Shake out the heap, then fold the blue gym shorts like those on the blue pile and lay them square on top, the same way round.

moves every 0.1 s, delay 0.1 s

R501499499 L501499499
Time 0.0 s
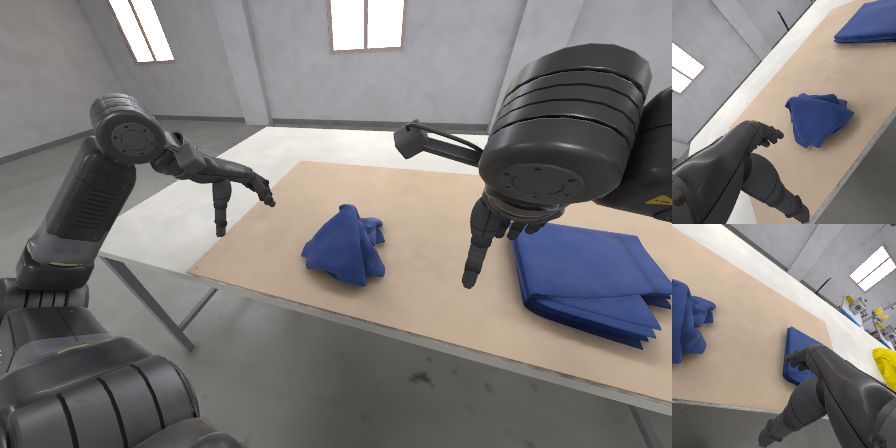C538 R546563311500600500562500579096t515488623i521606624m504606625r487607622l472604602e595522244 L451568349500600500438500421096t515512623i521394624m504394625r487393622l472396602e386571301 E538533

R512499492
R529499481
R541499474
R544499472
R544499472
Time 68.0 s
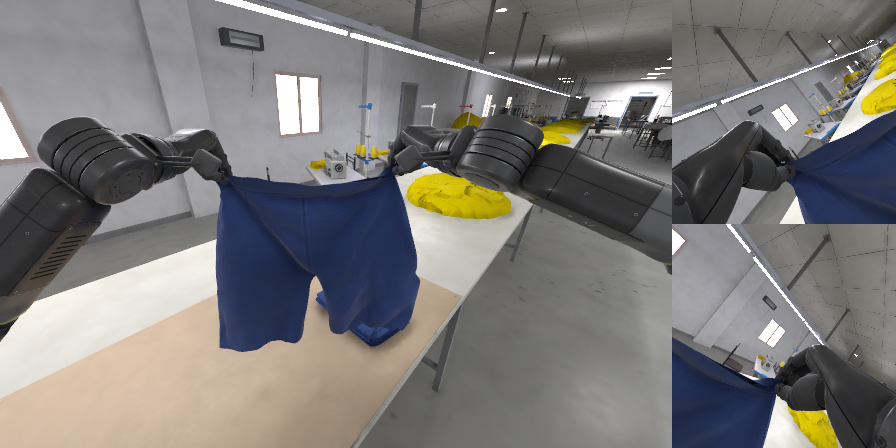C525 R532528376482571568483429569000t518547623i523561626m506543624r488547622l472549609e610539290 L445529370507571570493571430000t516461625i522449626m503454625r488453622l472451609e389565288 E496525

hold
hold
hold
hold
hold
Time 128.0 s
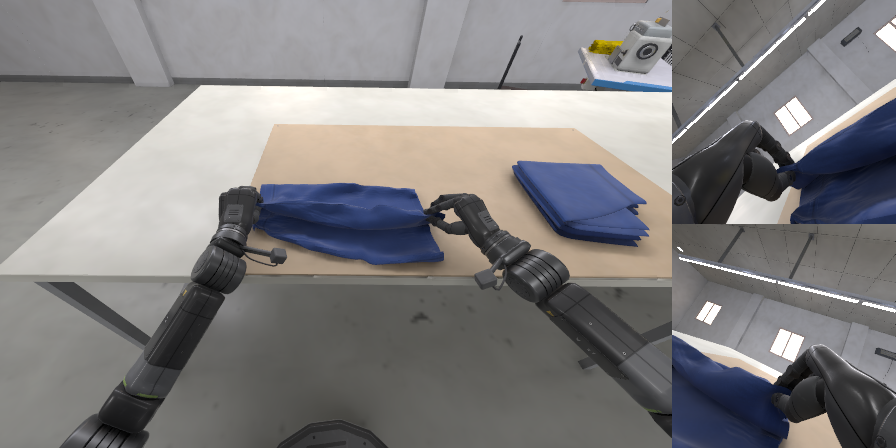C546 R556599352451557566485420558000t517533624i522548625m504548626r487547622l473549609e622598239 L454602367501559581499581441001t515468624i521453625m508452626r488453622l472451609e415622250 E494538

R499516490497500499500 L499509494495500499500
R499514491497500499500 L499509495496500500500
R499508494498500499500 L500506496
L499502498499500500500
L499499499
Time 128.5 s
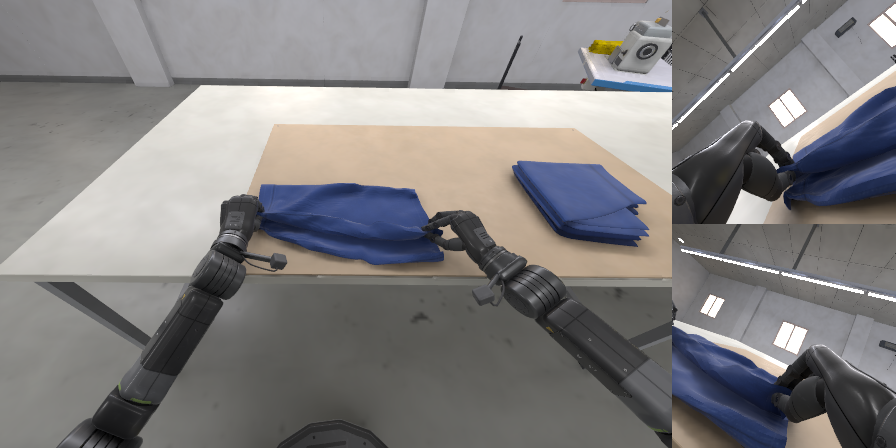C546 R556606348452561563484423562000t517533624i522548625m504548626r487547622l473549609e622598236 L454607365501564577499577436001t515468624i521453625m508452626r488453622l472451609e414622249 E494538

hold
hold
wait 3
R499499496 L499499497
R499499493 L499498494
R499499491 L499498492
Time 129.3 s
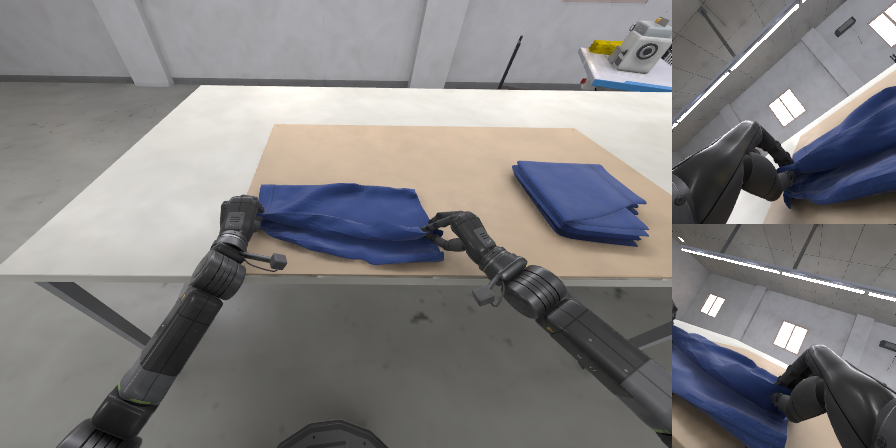C546 R556606347452561563484423562000t517533624i522548625m504548626r487547622l473549609e622598234 L454606364501564577499577436001t515468624i521453625m508452626r488453622l472451609e414622248 E494538

R499499492 L499498493
R499498495
L499499498
hold
hold
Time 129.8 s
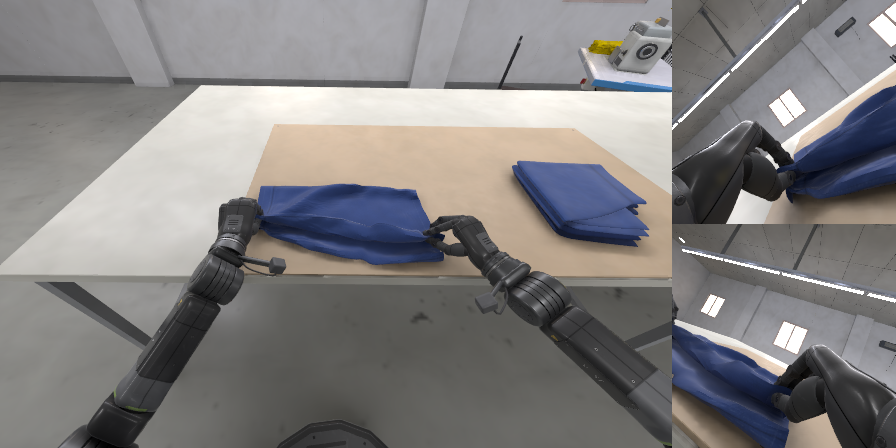C546 R556606345452561563484423562000t517533624i522548625m504548626r487547622l473549609e622599233 L454606362501564577499577436001t515468624i521453625m508452626r488453622l472451609e413623247 E494538

Rt502531487 Lt504471488
Rt501525490i497488494m501495496r500504500l499504500 Lt503477491i498511494m497505496r500496500l499497501
Rt499508497i499506500m500510500r499514501l498510501 Lt501492498i500495500m497494499r499487501l498489501
Rt499494500i500516501m500515500r499518501l499516501 Lt501504500i501484501m498482500r499480500l499482501
Rt499489501i500518500m500517500r500518501l500517500 Lt502508501i504482501m499482500r500484500l501481500
Rt499487501i499516499m500513499r501510499l501511499 Lt501511502i503483500m499485500r501490499l502489499
Rt499494501i499507500m500507500l501506499 Lt500506501i501492500m499494500
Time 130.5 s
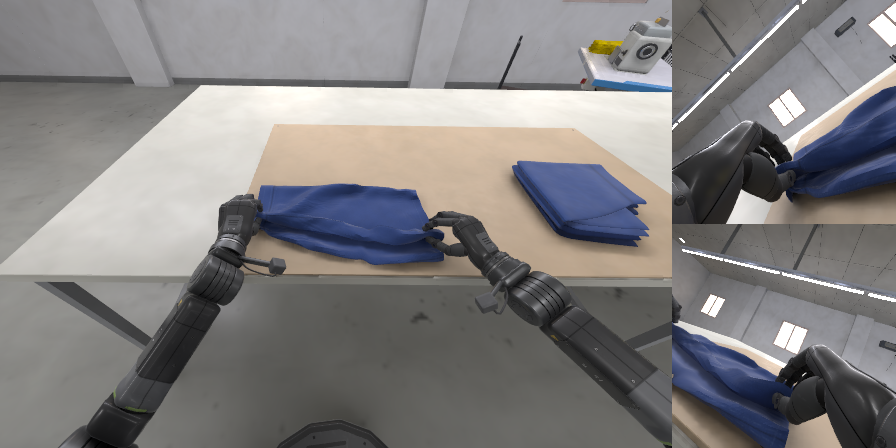C546 R556606345452561563484423562022t515527624i521565625m504564626r487567623l472567610e622598233 L454606362501564577499577436023t515473624i521435626m505434625r487434622l472431610e413623247 E494538

Rt500499500i500502500l501503499 Lt500501500i500498500
Lr500499500l500499500
Rl500501500
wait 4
L500500500
hold
hold
